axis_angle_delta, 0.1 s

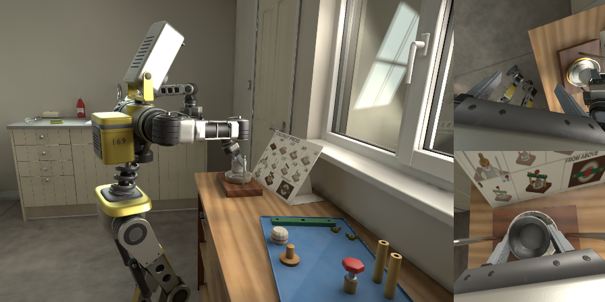R 546 28 134, 48 -12 -87, -24 -97 0, 71. L 388 251 281, 0 0 -100, 59 -81 0, 110. Base. Camera -327 -1094 546, 56 79 -24, 82 -57 3

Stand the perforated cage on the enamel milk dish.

right position: -0.1 0.1 -1.6; rotation: -0.44 -0.90 0.02 0.7; gripper: 6.1
base: 0.0 0.0 0.0
